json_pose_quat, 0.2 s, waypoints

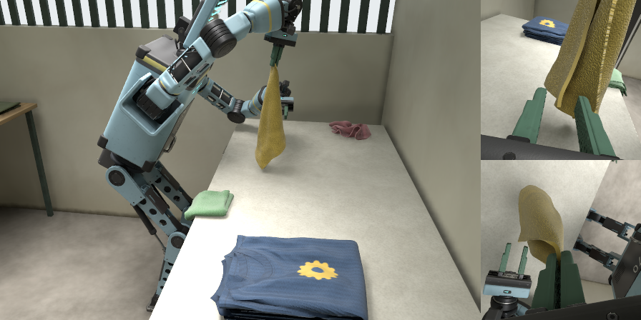R 487 -95 1235, -22 -7 -97, -81 -54 22, 3. L 517 7 998, 3 -97 -24, -100 -3 -1, 32. Base. Camera 554 -1647 1540, -11 90 -41, 99 12 0
{"right": {"position": [0.487, -0.095, 1.235], "rotation": [0.081, 0.875, -0.470, -0.080], "gripper": 0.003}, "left": {"position": [0.517, 0.007, 0.998], "rotation": [0.427, 0.562, -0.549, 0.447], "gripper": 0.032}, "base": [0.000, 0.000, 0.000]}

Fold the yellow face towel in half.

{"right": {"position": [0.487, -0.095, 1.236], "rotation": [0.081, 0.875, -0.471, -0.080], "gripper": 0.000}, "left": {"position": [0.517, -0.011, 0.995], "rotation": [0.426, 0.563, -0.548, 0.448]}}
